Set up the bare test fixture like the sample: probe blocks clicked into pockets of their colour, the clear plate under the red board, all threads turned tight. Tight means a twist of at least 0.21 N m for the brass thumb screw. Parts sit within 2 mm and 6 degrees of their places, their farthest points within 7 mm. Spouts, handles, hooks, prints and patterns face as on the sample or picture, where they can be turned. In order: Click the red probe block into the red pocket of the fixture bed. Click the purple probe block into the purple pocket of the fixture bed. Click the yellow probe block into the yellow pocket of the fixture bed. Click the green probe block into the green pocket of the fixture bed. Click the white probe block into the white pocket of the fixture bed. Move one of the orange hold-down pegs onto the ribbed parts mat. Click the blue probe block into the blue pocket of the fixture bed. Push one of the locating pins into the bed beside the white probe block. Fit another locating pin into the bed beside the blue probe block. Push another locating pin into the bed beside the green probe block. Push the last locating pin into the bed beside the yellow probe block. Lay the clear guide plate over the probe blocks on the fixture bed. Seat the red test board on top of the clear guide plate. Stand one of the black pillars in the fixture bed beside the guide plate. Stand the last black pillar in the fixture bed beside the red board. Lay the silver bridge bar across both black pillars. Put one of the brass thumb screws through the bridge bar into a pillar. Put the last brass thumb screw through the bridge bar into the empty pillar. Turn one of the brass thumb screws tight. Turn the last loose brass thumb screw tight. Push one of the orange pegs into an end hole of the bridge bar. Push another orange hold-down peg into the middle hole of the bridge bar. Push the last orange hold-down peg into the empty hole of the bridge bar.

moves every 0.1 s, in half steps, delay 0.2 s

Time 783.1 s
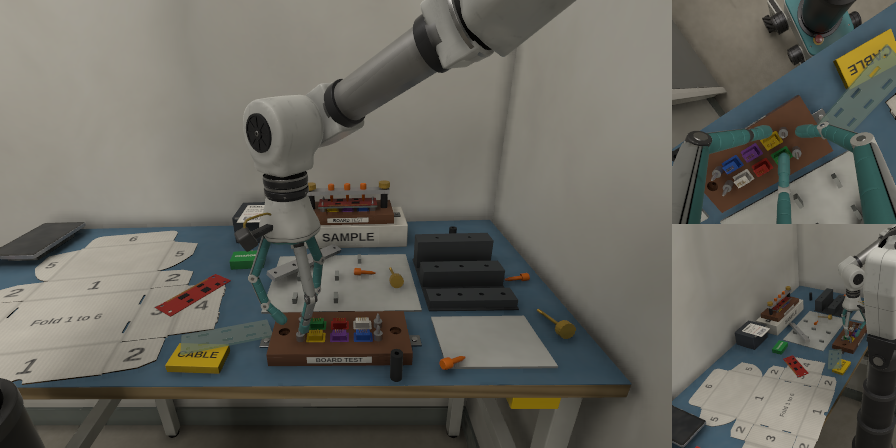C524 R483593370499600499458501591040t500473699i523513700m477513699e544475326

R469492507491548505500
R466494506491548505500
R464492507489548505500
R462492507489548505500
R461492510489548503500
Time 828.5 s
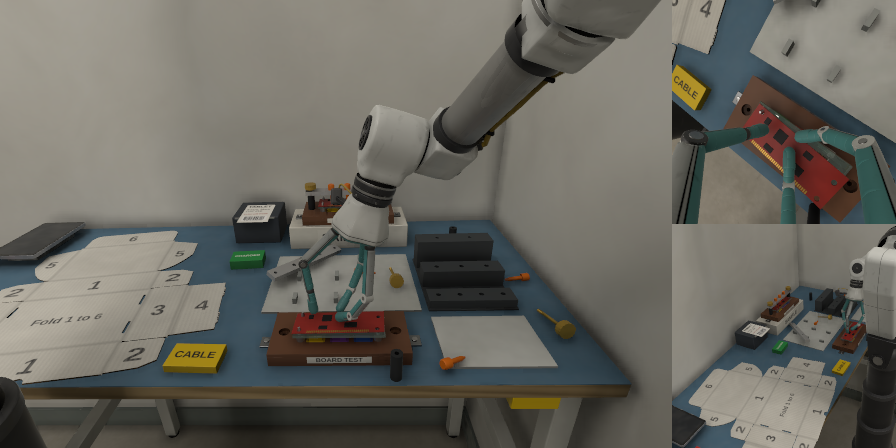C524 R496595376469595500595531501030t500472699i515514697m491512695e545470311

R496500487t500499500i486494495m483506504
R496500493t500496500i490496496m479509504
R498498499t500499500i490495496m483509504
R498496501t500495500i497498497m480513503
R498494501t500491500i505501499m478517503
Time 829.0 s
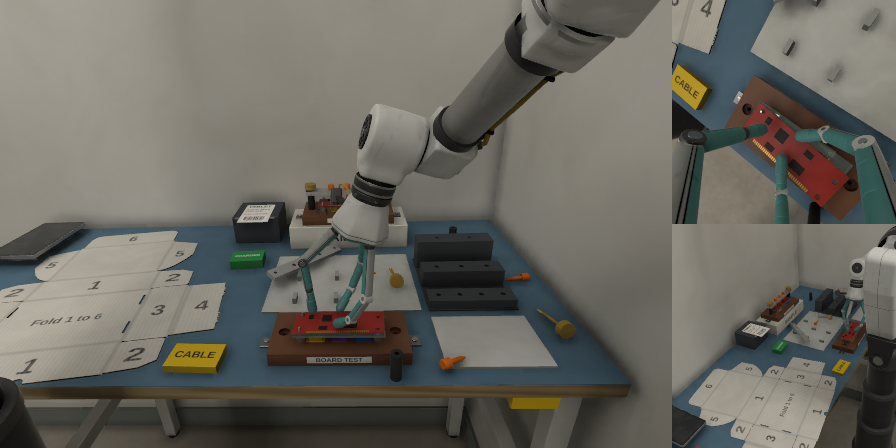C524 R496595376469595500595531500039t500469699i515514698m475510698e545470311

R497488497t500491500i510503500m479518502
R498484494i514505502m487515501
R497478490i514505502m504501499
R496476487i511503502m512493499
R495478485m512492499
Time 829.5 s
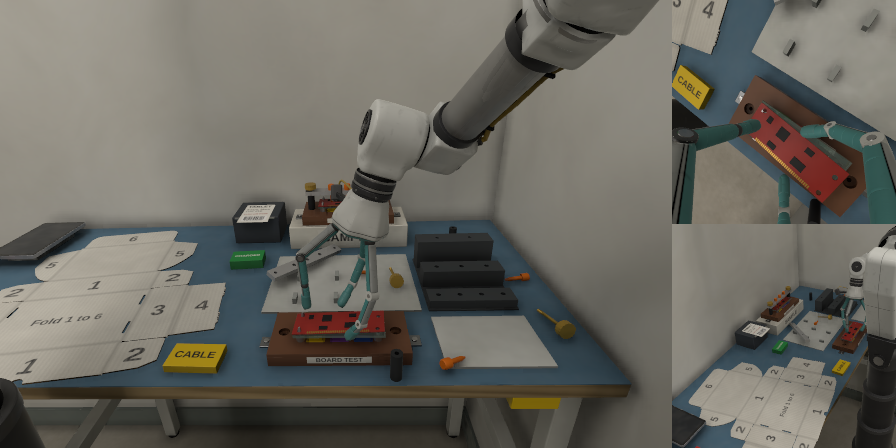C524 R496593376469595499595531500073t500460699i526518697m451529701e545470311

R495482485i503501501m507494499
hold
Rm502499500
hold
hold
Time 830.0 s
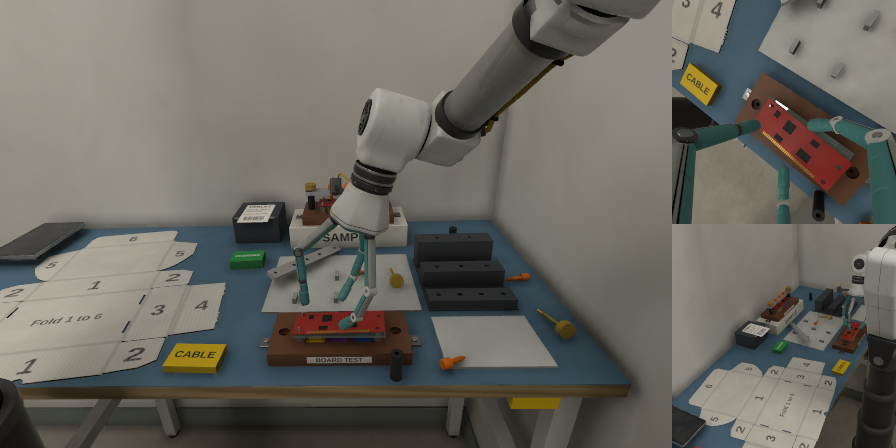C524 R496590373469595499595531500068t500460699i535520699m464520699e545468307

R501502498501504496500
R505504496503508491500
R508510493504512486500
R510514493506514486500
R507518494
R503518497502506493500
